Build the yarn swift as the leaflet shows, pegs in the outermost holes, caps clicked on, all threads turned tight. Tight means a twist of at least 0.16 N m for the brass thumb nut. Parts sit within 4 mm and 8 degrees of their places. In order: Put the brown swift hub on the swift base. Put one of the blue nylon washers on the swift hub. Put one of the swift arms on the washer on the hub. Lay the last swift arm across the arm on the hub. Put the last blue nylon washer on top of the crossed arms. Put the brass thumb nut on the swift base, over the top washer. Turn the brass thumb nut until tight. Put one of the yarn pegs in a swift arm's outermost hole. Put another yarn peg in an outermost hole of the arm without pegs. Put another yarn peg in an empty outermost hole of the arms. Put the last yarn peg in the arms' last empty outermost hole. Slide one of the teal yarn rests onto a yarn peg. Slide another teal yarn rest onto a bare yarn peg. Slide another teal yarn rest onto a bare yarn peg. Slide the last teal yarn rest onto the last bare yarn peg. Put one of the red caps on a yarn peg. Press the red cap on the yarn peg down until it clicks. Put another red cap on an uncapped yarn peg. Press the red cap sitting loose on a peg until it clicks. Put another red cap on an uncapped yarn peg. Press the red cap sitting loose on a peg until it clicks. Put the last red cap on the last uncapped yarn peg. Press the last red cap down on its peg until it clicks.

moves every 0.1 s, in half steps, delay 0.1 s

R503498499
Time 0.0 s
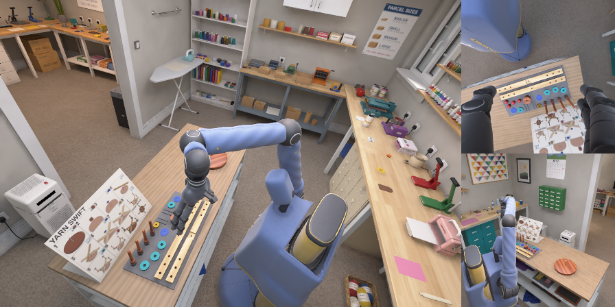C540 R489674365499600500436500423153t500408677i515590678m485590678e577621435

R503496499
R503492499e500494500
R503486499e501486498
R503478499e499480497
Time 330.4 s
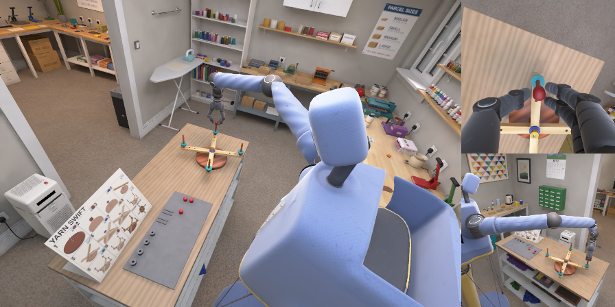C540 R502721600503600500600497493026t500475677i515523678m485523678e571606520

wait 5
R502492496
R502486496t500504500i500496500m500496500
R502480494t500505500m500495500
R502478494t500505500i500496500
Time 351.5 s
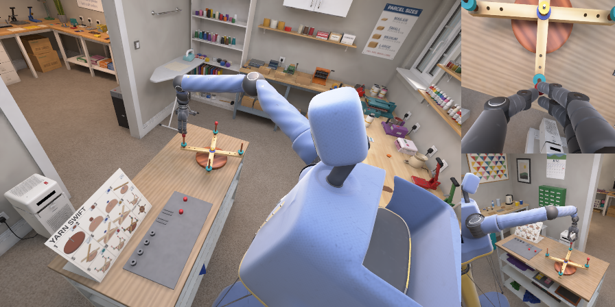C540 R447715552500600500493500400000t500491677i515507678m485509678e545602508

Rt500509496i500492497m500493497
Rt500513494i500489495m500490496
R499498497t500510495i500492496m500493497
Rt500503499i500497499m500499500
R500496496t500499500i500499500m500501501
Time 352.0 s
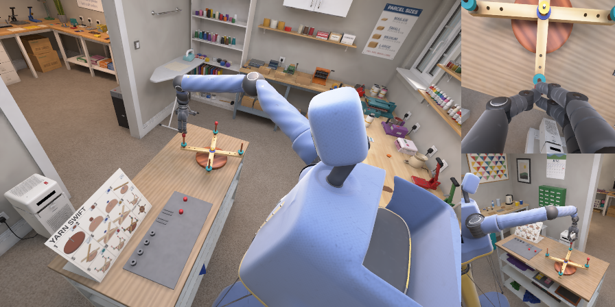C540 R447715552500600500493500400000t500494675i515505677m485506676e544602508

Ri500499500
hold
Rt500501500
R502498496
R502502496
R499506497501500498500
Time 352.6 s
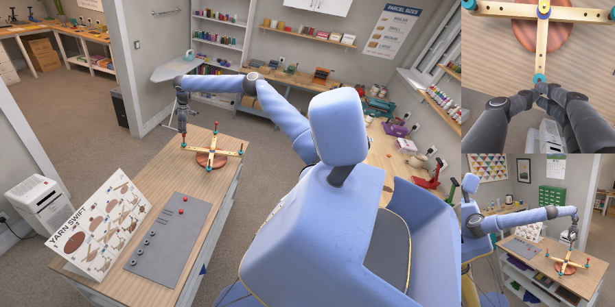C540 R447715552500600500493500400000t500492676i515505678m485507677e544603508

R495506496500500496500i500499500
R493508495500500496500
R491508496500500494500
R494508498500502494500
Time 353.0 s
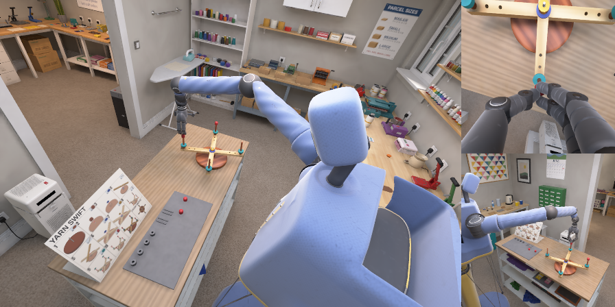C540 R446718552504600499493500400000t500492676i515505678m485507677e538605505

R493510495500500494500
R495512496500500494500
R496514494
R499518493502500496500
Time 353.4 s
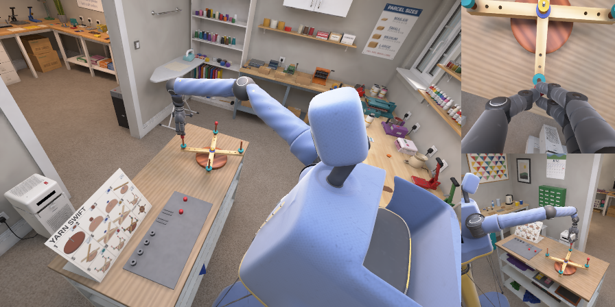C540 R444719552507600499493500400000t500492676i515505678m485506677e533607501

R502522494
R500524494499500497500t500503499i500499500
R502524494499500497500m500502501
R502524494
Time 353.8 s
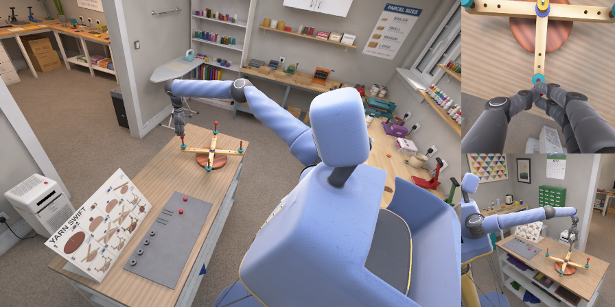C540 R443721551509600499493500400000t500492676i515503677m485504675e529609499

Ri500498500
Rm500502502
hold
hold
R506514496
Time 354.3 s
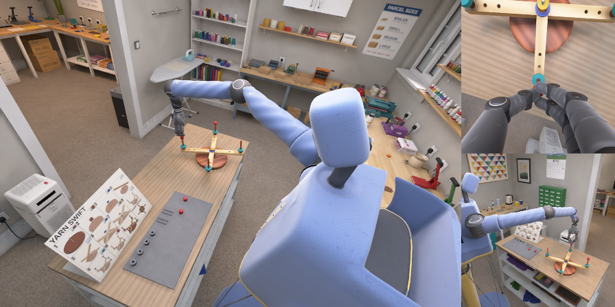C540 R443721552509600499493500400000t500492676i515503677m485504675e528610499

R506508496
R506504496499500502500i500501500
R508498497
R509492499501500503500
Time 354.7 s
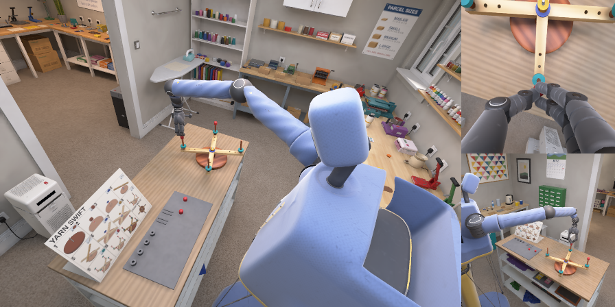C540 R444720552508600499493500400000t500492676i515504677m485505676e530609500

R508488497501500503500i500499500
R510484496500500504500
R511480494501500507500
R515476495501500509500t500502499i500499499
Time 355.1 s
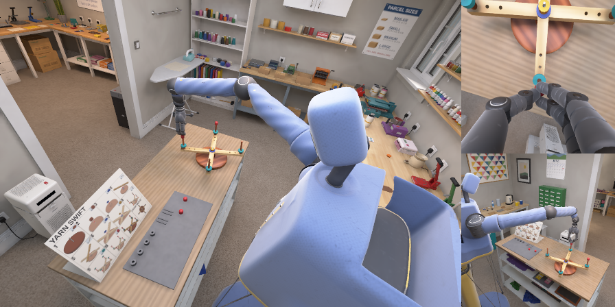C540 R445718552505600500493500400000t500493676i515505678m485506677e537605504

R513474495501500509500t500501499m500501500
R509468495t500496500i500504500m500505501
R501462492499500502500t500487501i500513501m500513501
R501458477t500481501i500518501m500518501
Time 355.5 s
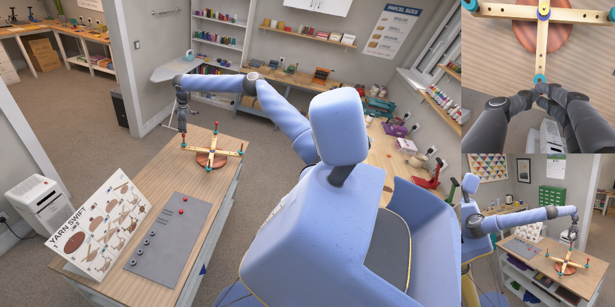C540 R447712552500600500493500400000t500488676i515510678m485511678e544601507

R507460457i500517500m500515500e513476501
R513480432t500491500i500510500m500509500e525484508
R515506411e530498512
R517524401
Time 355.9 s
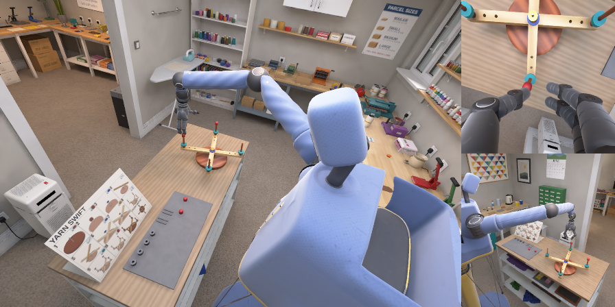C540 R449708538500600500493500400030t500473677i515525678m485525678e552596510

R514534398
R514540398
R515540396
R517538397
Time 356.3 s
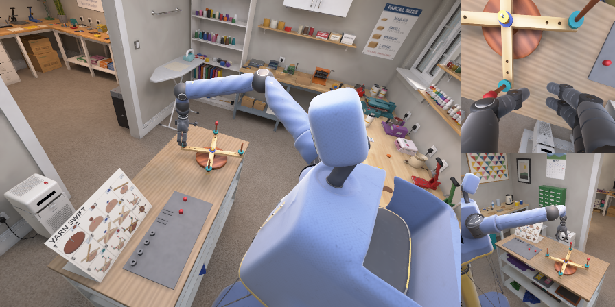C540 R453717517501600501493501400031t500472677i515525678m485526678e556599513

R517538397e502522505
R516536398e497522503
R516538398e493524501
R517540397
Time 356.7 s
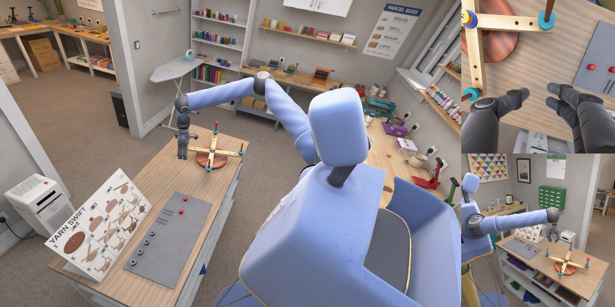C540 R456724497501600500493500400031t500472677i515525678m485526678e557602514

R514540398
R514536400
R517538397
R516538398499500502500e472528490
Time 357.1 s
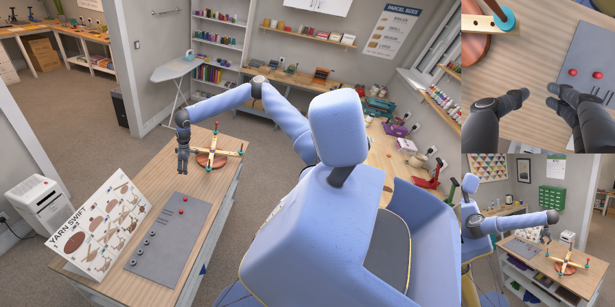C540 R461735473501600500492500400031t500472677i515525678m485526678e551610512

R516538405
R515542413
R512546425
R509546443
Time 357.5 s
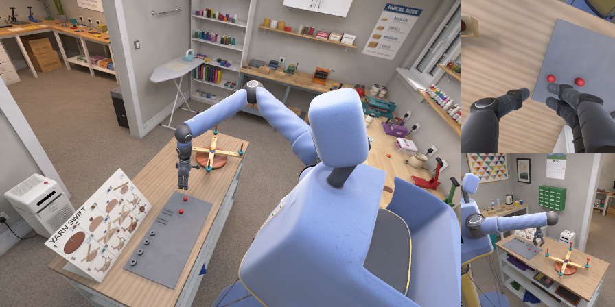C540 R464743456500600500492500400031t500472677i515525678m485526678e546614510

R505544461
R506538476
R502528490e494518498
R500518494
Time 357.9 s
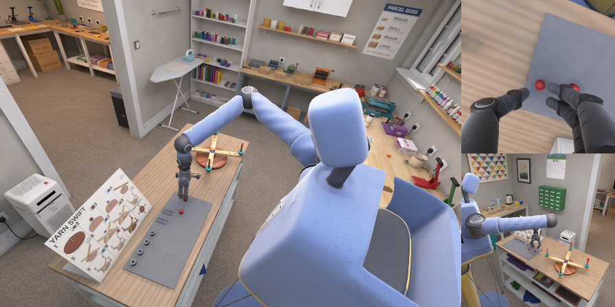C540 R465754449500600500492500400031t500472677i515525678m485526678e541622508

R500506496
hold
R501498498
hold
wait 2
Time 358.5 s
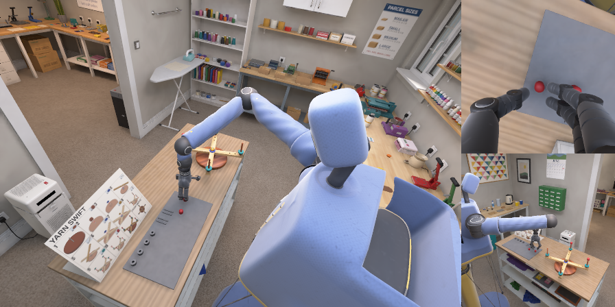C540 R465755449500600500492500400031t500472677i515525678m485526678e541623508

R499510497
R499522497
R501532498
R501536498
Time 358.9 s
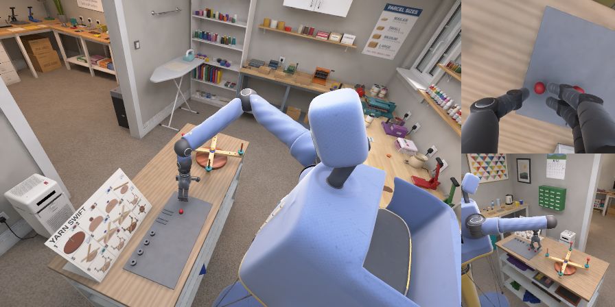C540 R465760449500600500492500400031t500472677i515525678m485526678e540626508

R501532498
R501522498
hold
R502500496
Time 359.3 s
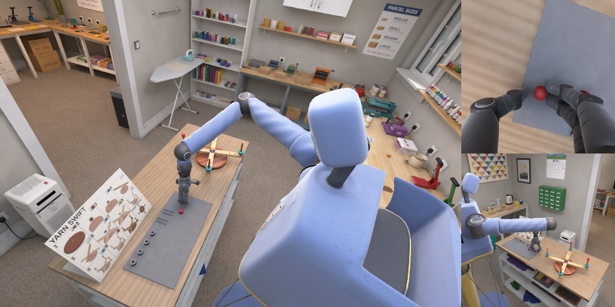C540 R465765449500600500492500400031t500472677i515525678m485526678e540630507

hold
Rt500509500i500492500m500492500
Rt500506498i500496499m500496499
Rt500518494i500487496m500487496
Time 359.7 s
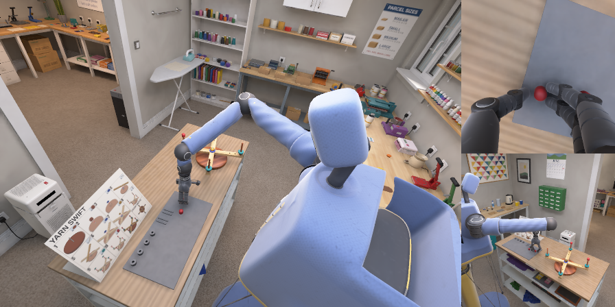C540 R465765449500600500492500400021t500478676i515521678m485521678e540630507

Rt500527488i500479492m500479492
Rt500527487i500478491m500478491
Ri500479492m500479492
hold
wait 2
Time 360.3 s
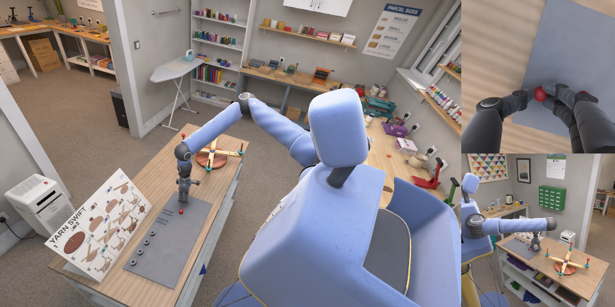C540 R465765449500600500492500400011t500484674i515517677m485518677e540630507

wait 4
Rt500513495i500489496m500489496
Rt500499500i500499500m500499500
Rt500499500i500501500m500501500
R501494498t500498500i500503500m500503500
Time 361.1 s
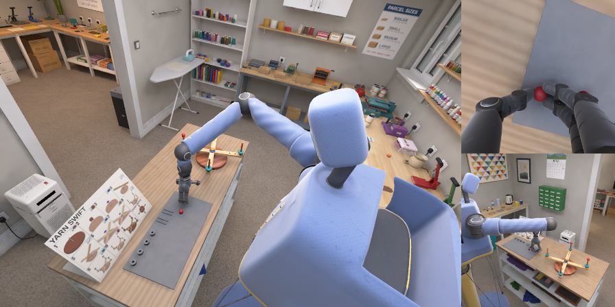C540 R465765449500600500492500400015t500481675i515518677m485519677e540630507

R501482498t500498500i500504500m500504500
R499466497t500497500i500503500
R499448497i500503500m500502500e505464504
R501436498t500497500i500503500m500502500
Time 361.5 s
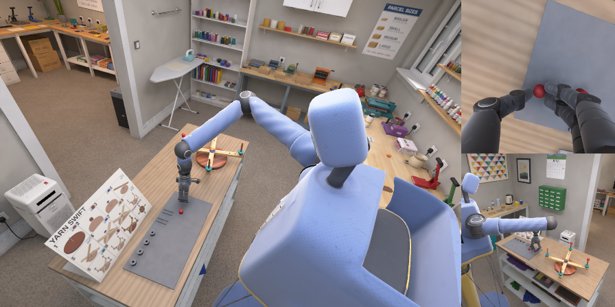C540 R465759449500600500492500400022t500478675i515522677m485522677e541625508

R500448496t500496501i500503500m500503500
R502474494t500496501
R502498496t500497501i500502501m500502501
R501516498t500498501
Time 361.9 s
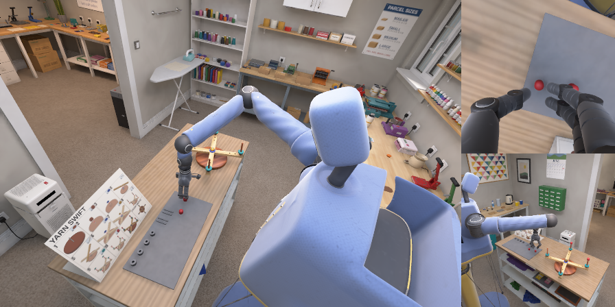C540 R465752449500600500492500400029t500474676i515525677m485525677e542621508

R499516497
R499508497
hold
hold
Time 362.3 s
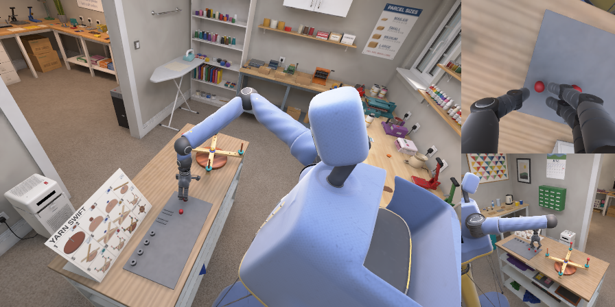C540 R465755449500600500492500400031t500473677i515526678m485526678e541623508

hold
R501508498
R501520498
R501532498
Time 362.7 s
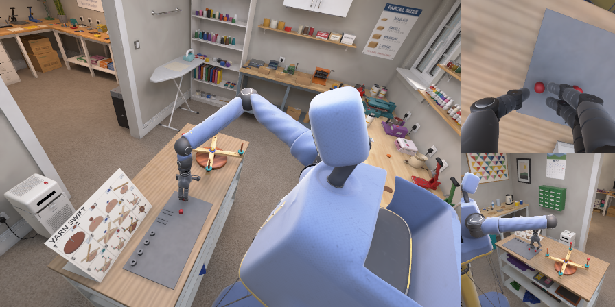C540 R465758449500600500492500400031t500473677i515526678m485526678e541625508

R500538496
R500532496e492520499
R501520498
R501508498
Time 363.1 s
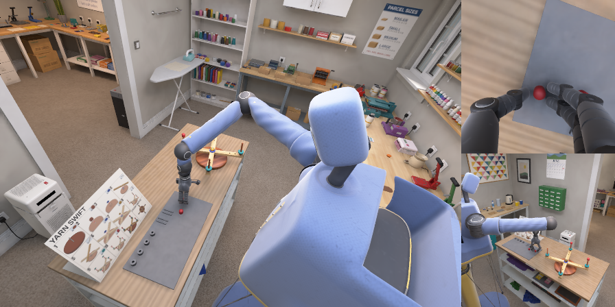C540 R465765449500600500492500400031t500473677i515526678m485526678e539629507

hold
hold
Rt500508500i500491500m500491500
Rt500505499i500496499m500496499
Rt500517493i500486495m500486495
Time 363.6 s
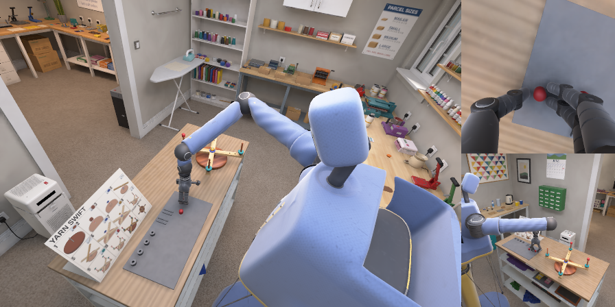C540 R465765449500600500492500400023t500477677i515522678m485523678e540629507

Rt500527487i500478491m500478491
Rt500528487i500478491m500477491
Rt500525488
hold
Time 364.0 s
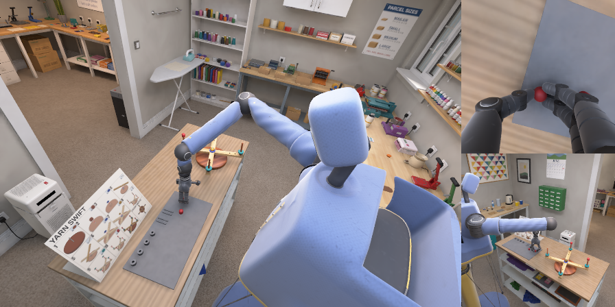C540 R465765449500600500492500400011t500484674i515517676m485518677e540629507

Rm500478491
hold
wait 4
Rt500512495i500490497m500488496
R502496496t500499500i500499500m500499500
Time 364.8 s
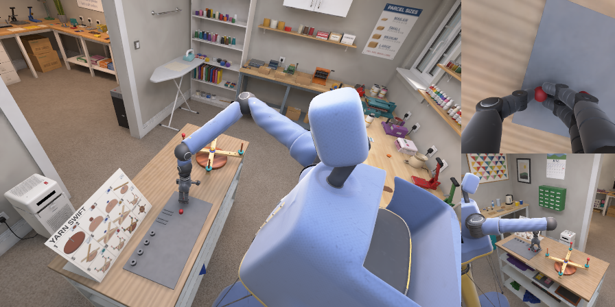C540 R465765449500600500492500400011t500484674i515517676m485518677e540629507

Rt500498500i500501500m500501500
R501494498t500498500i500502500m500503500
R501482498t500498500i500504500m500504500
R499466497
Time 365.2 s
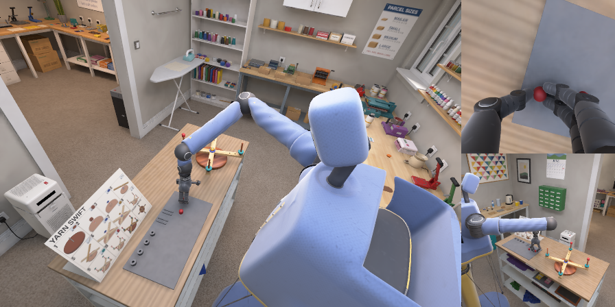C540 R465764449500600500492500400018t500480675i515519677m485521678e540628507

R499446497
R501436498t500497500i500503500m500502500
R502450496t500495501i500503500m500502500
R500474496t500495502i500503501m500502501
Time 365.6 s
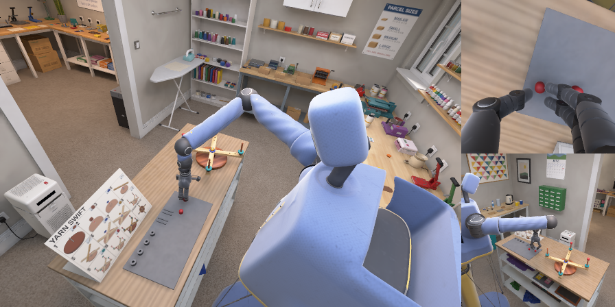C540 R465753449500600500492500400023t500478675i515523677m485524678e542622509

R499500497m500502500
R501516498t500498501i500502501e496506498
R501518498m500501500e496506498
R499508497t500499500e498508499
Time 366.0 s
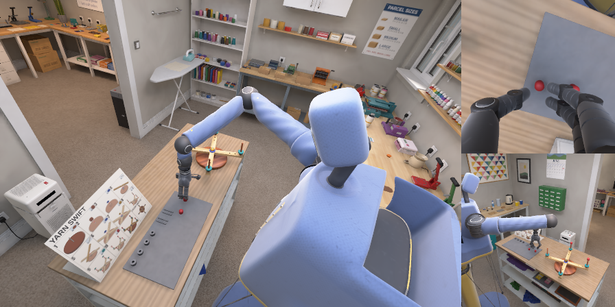C540 R465754449500600500492500400030t500473676i515525678m485525678e541622508

hold
hold
hold
R502508496
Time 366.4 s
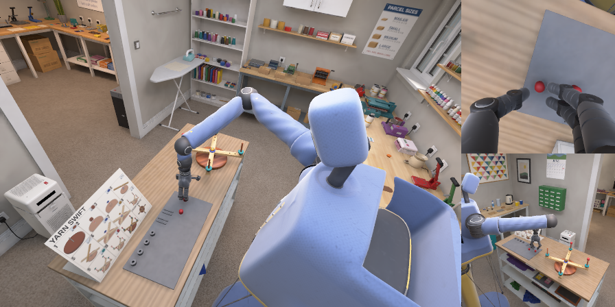C540 R465755449500600500492500400031t500473676i515526678m485526678e541623508

R499522497
R499534497
R499536497
R502532496
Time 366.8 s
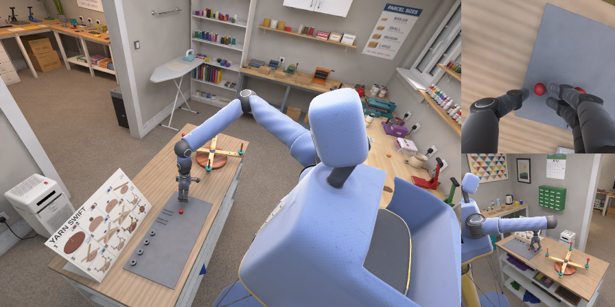C540 R465761449500600500492500400031t500473676i515526678m485526678e540626508

R502522496
hold
R501500498
R501498498t500504500i500496500m500496500
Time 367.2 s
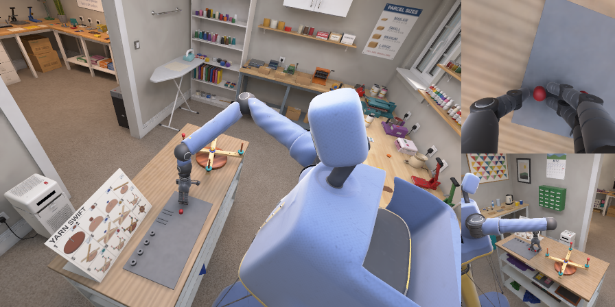C540 R465765449500600500492500400031t500473676i515526678m485526678e540630507

Rt500512500i500489500m500488500
Rt500511497i500492498m500492498
Rt500522491i500483494m500483494
Rt500529485i500477490m500477490
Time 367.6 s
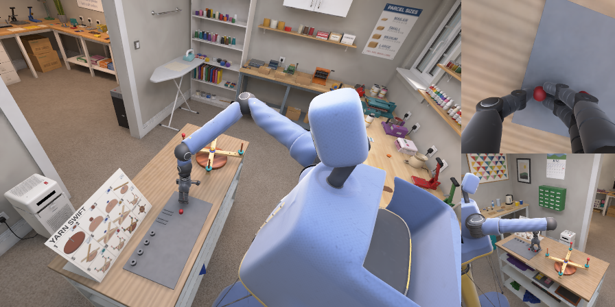C540 R465765449500600500492500400014t500482675i515518677m485518677e540630507

Rt500527487
Rt500525487m500477490
hold
hold
R501484498
